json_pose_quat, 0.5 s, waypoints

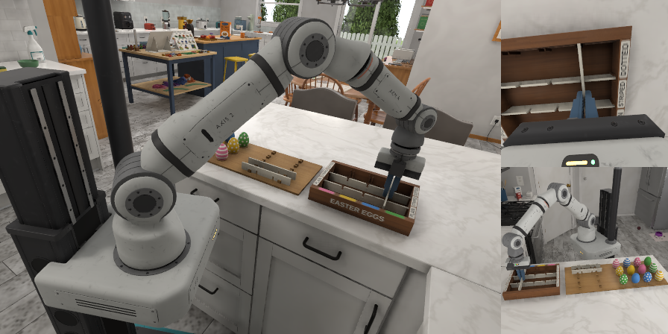R 634 289 46, 0 0 -100, 92 -39 0, 3. Base. Camera 322 -434 475, -11 87 -48, 99 15 6
{"arm": {"position": [0.634, 0.289, 0.046], "rotation": [0.001, -0.834, -0.552, 0.001], "gripper": 0.003}, "base": [0.000, 0.000, 0.000]}

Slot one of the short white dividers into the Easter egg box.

{"arm": {"position": [0.634, 0.289, 0.030], "gripper": 0.000}, "base": [0.001, 0.000, 0.000]}
